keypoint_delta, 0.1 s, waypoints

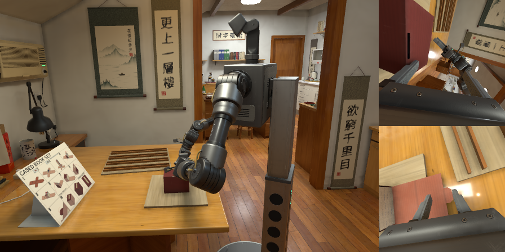R -95 651 1530, -49 85 -18, -8 16 98, 50. L -43 531 1275, -3 29 96, -1 -96 29, 109. Base. Camera 706, 0 25 97, 100 2 0

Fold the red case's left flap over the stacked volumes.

R499502502498501503504501504 L499502501501495501502504498 B500500500
